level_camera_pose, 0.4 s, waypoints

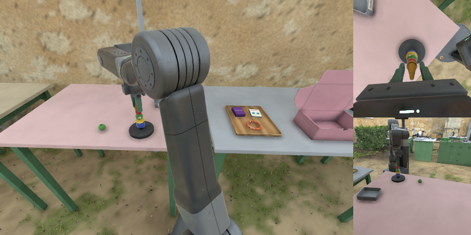R -176 367 580, 0 100 0, 59 0 -81, 40. Base. Camera 510, 0 59 81, 100 0 0
R456592395500600500559500419040 B500500500

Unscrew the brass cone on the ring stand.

R456592395500600500559500419014
